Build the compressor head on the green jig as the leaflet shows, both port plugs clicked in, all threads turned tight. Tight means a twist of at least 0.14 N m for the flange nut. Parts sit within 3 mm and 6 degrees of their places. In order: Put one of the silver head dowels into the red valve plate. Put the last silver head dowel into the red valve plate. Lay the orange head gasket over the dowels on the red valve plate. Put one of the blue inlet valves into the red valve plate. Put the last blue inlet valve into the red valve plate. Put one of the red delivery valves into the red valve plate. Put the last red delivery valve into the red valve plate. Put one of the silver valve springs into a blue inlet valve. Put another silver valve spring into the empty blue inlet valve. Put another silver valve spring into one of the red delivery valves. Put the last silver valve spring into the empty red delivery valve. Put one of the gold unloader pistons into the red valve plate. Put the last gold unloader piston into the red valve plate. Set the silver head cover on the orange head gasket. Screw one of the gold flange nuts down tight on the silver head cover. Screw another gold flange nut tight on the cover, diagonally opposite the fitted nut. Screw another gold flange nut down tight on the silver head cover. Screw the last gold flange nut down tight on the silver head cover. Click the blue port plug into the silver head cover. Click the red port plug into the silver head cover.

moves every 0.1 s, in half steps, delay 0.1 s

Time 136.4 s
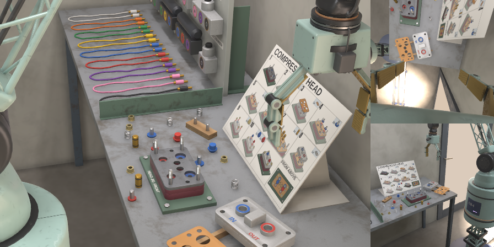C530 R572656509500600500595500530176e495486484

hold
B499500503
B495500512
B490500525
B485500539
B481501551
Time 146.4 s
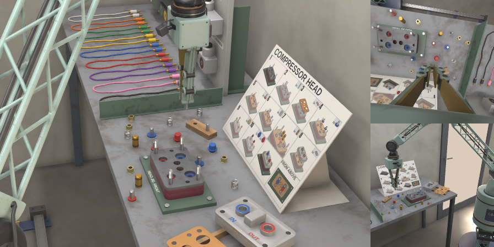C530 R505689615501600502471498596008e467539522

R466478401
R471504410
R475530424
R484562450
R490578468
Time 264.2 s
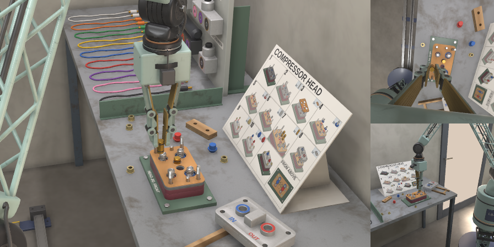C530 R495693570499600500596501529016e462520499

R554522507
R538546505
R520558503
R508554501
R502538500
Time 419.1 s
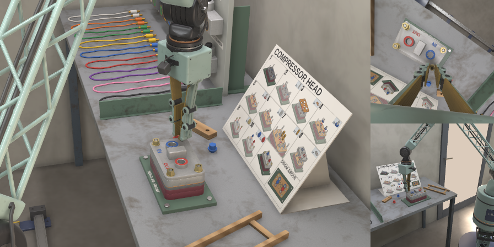C530 R505704593500600500447500585018e469536517

R500500502500586500500
R500500500500586500500
R500500500500586500500
R500500500500584500500
R500500502500584500500
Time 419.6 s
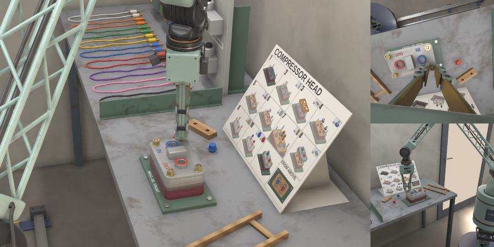C530 R505704594500600500522500598018e469536517

R500500502500584502500
R500500500500584500500
R502500500500584500500
R500500500500584500500
R500500500500584500500
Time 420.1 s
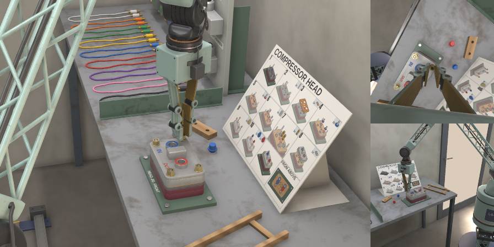C530 R505704594500600500583500555018e469536517

R500500500500586500500
R500500500500586500500
R500500500500584500500
R500500500500584500500
R500500500500584502500
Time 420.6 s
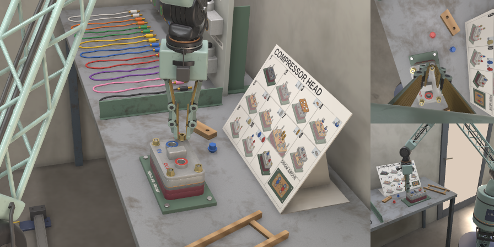C530 R505704594500600500598500482018e469536517

R500500500500584500500
R500500500500584500500
R500500500500584500500
R500500500500586500500
R500500500500586500500
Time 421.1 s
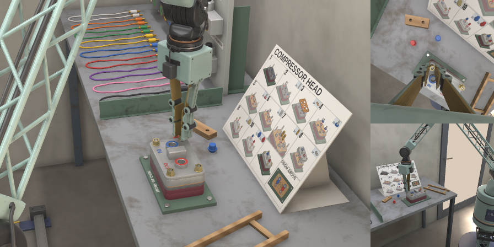C530 R505704594500600500558500418018e469536517

R500500500500584500500
R500500500500584500500
R500500500500584500500
R500500500500584500500
R500500500500586500500
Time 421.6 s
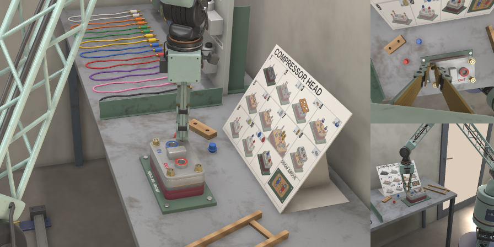C530 R505704594500600500485500401018e470536517

R500500500500586500500
R500500500500584500500
R500500502500584500500
R500500502500584500500
R500500502500586500500
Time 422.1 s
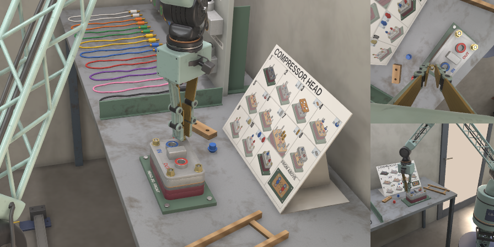C530 R505704594500600499420499440018e470536518

R500500500502582500500
R500500500502562500500
R500500502500540500510
R500500502498516500506
R500500502500490500500
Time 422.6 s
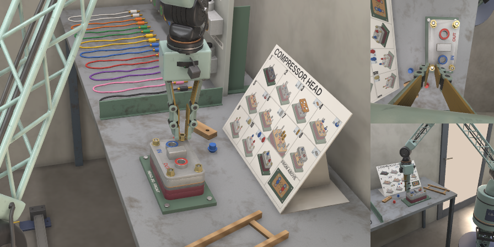C530 R505704594500600500401500484019e470536518

R500500500500460500500
R500502500500438500500
R500502500500424500500
R500502500500416500500
R500500500500414500500
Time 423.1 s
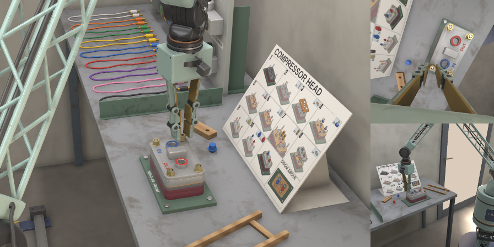C530 R505704594500600500424500435025e470537518

R500500500500414500500
R500500500500416500500
R500500500500416500500
R500502500500416500500
R500502500500414500500
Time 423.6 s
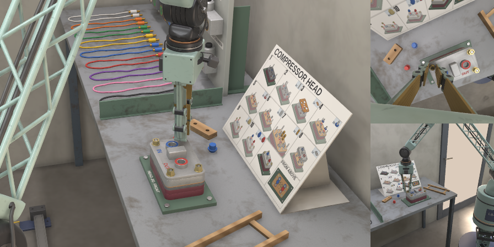C530 R505704594500600500491500400025e469537518

R500500500500414502500
R500500500500416502500
R500500500500416500500
R500502500500416500500
R500500500500416500500
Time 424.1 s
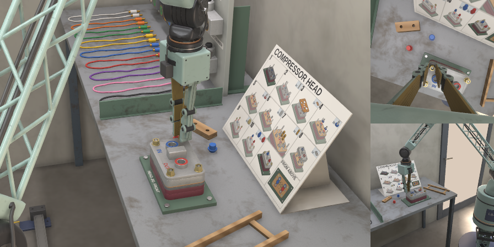C530 R504704594500600500563500423025e470537518

R502500500500414500500
R500500500502414500500
R500500500500416500500
R500500498500416500500
R500500500500416500500
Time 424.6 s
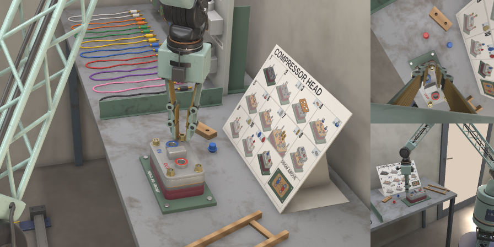C530 R505704594500600500599500489025e470537518

R500500500500416500500
R500500500500414500500
R500500500500414500500
R500500500500416500500
R500500500500416500500
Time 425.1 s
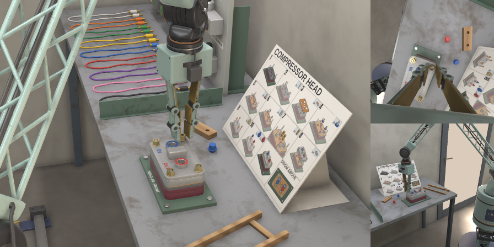C530 R505704594500600500579500562025e470537518

R500500500500416500500
R500500500500414500500
R500500500500416500500
R500500500500416500500
R500500500500416500500
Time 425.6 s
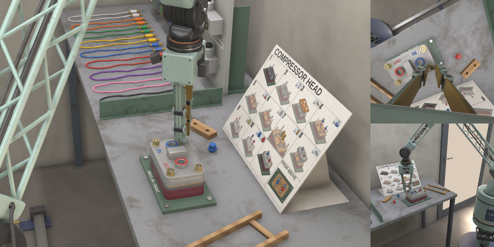C530 R505704594500600500514500599025e470537518

R500500500500414500500
R500500500500414500500
R500500500500418500500
R500500500500438500500
R500500500500462500490
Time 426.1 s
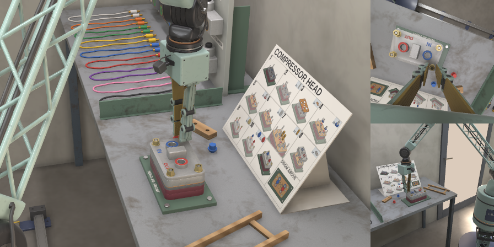C530 R505704594500600500445500584025e470537518

R500500500500486502500
R500500500500510502500
R500502500500540500500
R500500500500562498500
R500500500500578500500
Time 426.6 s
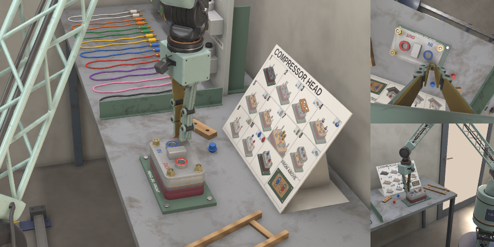C530 R505704594500600500461500592019e470537518

R500500500500584500494
R500500500500586500500
R500500500500584500500
R500500500500584500500
R500500502500584500500
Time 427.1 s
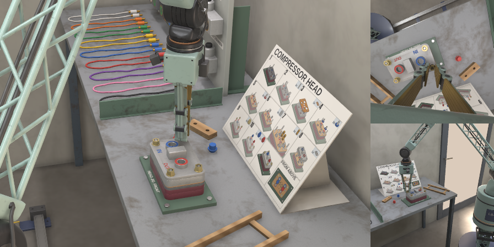C530 R505705594500600500536500593019e470537518

R500500502500584500500
R500500502500584500500
R500500502500586500500
R500500502500586500500
R500500502500584500500
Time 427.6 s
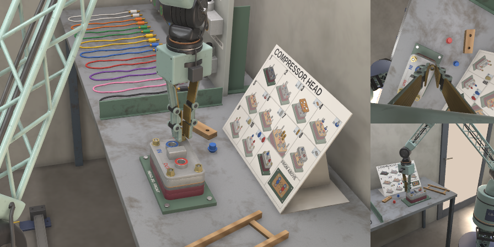C530 R505705593500600499591500542019e470537518

R500500502502584500500
R500500502500584500500
R500500502500584500500
R500500502500584500500
R500500502502586500500
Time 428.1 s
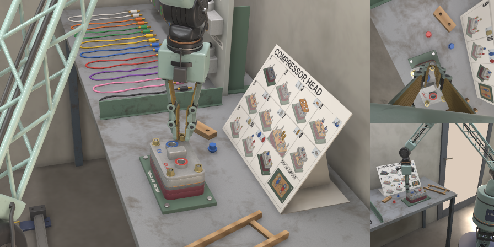C530 R505705593500600499595500467019e470537518

R500500502502586500500
R502500502500584500500
R502500502500584500500
R502500502500584500500
R500500502500586498500
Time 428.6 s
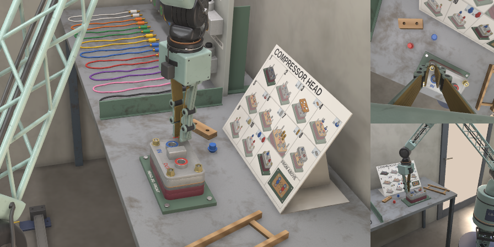C530 R505705594499600500545500411019e470537518

R502500502500586498500
R502500500500584498500
R502500500500584500500
R502500500500584500500
R502500500500586500500
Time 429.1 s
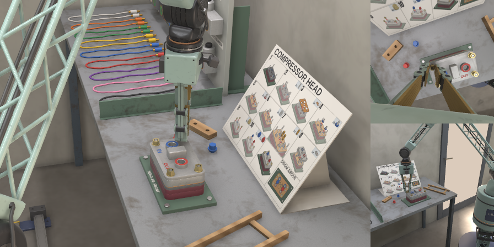C530 R505705594500600499470499405019e470537518

R502500500500584500500
R500500500500584500500
R500500500500584498500
R500500500500586500500
R502500500500586500500
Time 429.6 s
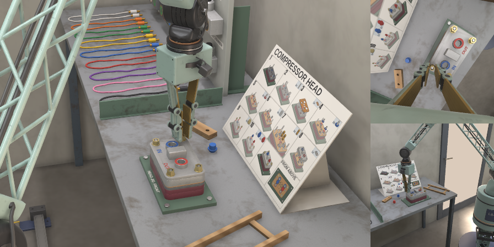C530 R505705594500600500412500453019e470537518

R502500500500574500500
R500500500500544500500
hold
hold
R500500500500494500510
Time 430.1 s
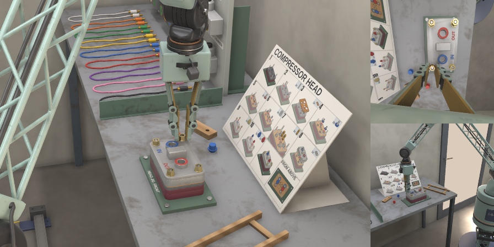C530 R505705594500600500401500486019e470537518

R500500500500484500506
R500500500500462500500
R500500500500440500500
R500500500500424500500
R500500500500418500500
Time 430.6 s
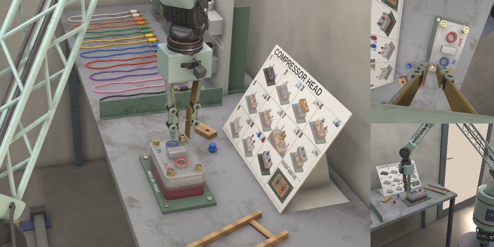C530 R505705594500600500414500448029e470537518

R500502498500416500500
R500500500500418500500
R500500500500418500500
R500500500500418500500
R500500500500416500500
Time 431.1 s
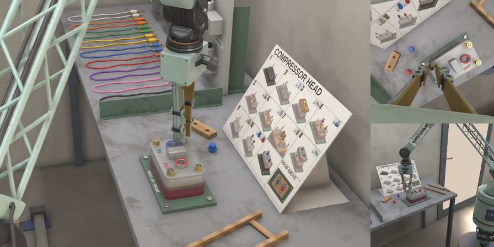C530 R505705594500600500473500404025e470537518

R500500500500416500500
R500500500500416500500
R500500500500416500500
R500500500500418500500
R500500500500418500500
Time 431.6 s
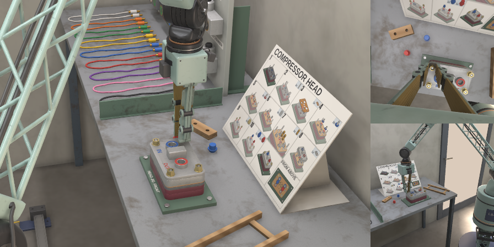C530 R505705594500600500547500412025e470537518

R500500500500416500500
R500500500500416500500
R500500500500418500500
R500500500500418500500
R500500500500418502500
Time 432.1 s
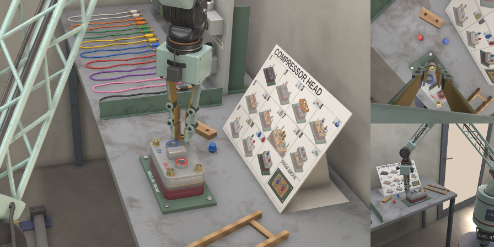C530 R505705594500600500595500468025e470537518

R500500500500416500500
R500500500500416500500
R500500500500416500500
R502500500500418500500
R500500500500418500500
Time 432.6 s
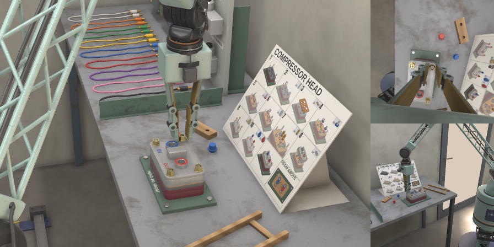C530 R505705594500600500591500542025e470537518

R498500500500416500500
R500500500500416500500
R500500500500418500500
R500500500500418500500
R500500500500416500500
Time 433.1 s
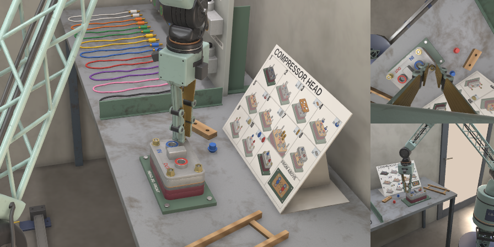C530 R505705594500600500537500593025e470537518

R500500500500416500500
R500500500500432500500
R500500500500454500489
R500500500500482500500
R500500500500506500500
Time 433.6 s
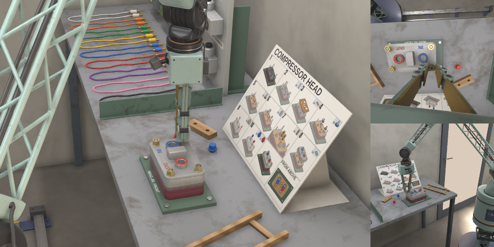C530 R505705594500600500487500599020e470537518

R500500500500534500500
R500500500500560500500
R500500500500576500500
R500500500500582500500
R500500500500582500500
